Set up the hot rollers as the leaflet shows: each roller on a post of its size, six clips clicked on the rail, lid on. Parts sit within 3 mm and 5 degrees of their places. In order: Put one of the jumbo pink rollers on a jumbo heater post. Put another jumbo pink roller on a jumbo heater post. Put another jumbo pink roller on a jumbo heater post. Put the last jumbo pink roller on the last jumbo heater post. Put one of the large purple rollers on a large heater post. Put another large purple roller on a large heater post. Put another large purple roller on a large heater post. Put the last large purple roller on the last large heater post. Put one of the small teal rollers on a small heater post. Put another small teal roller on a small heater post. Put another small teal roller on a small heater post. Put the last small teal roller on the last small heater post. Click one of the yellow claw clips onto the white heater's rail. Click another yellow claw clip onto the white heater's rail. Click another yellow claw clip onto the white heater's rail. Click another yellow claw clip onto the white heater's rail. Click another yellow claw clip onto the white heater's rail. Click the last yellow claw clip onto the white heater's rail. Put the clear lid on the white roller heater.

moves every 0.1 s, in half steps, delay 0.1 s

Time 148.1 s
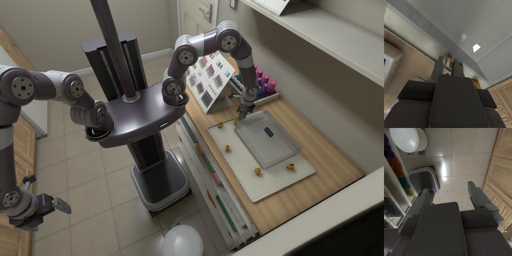C552 R377676291500600500414500450094e388571341 L567703426500600500441500420024e530586426

hold
L500500502
hold
hold
hold
L498480502
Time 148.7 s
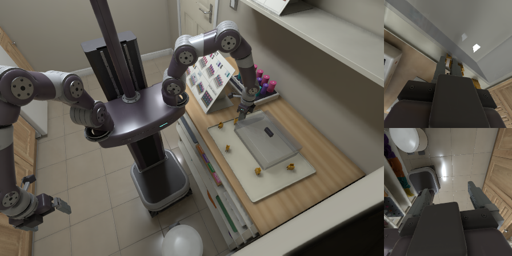C552 R377676291500600500414500450094e388571341 L567703426500600500441500420017e530586426

L502458502500502500500
L516432503500504500500
L536416508500508500500
L563424518500514502500
L585442527500518502500
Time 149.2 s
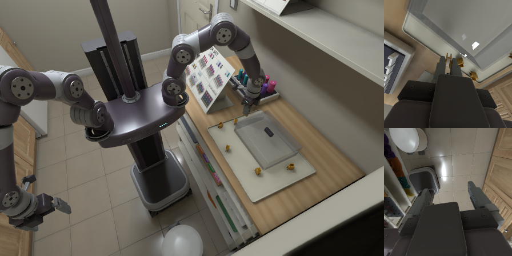C552 R376676291500600500414500450094e388571341 L574687427500600500436500423017e526579427

L596462540500520500500
L593474552500522498500
L576482571500522498500
L551486589500522498500
L518490601500522498500
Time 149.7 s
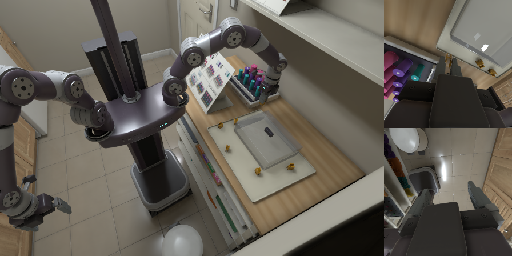C552 R377676291500600500414500450094e388572341 L595680443499600499422499437017e536587435

L486492605502524498500
L458496604502524498500
L444500595502522500500
L446510575502518500500
L455516555502514502500
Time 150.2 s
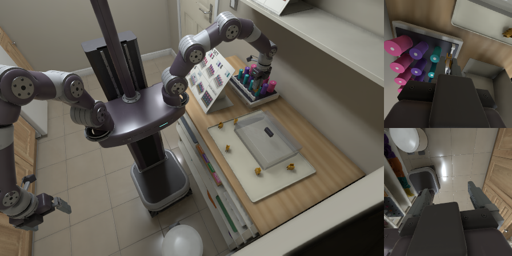C552 R377676291500600500414500450094e388572341 L588680466501600500412500453017e532586445

L470518532502508502500
L485514515500504500500
L494510504500502500500
L498506500
hold
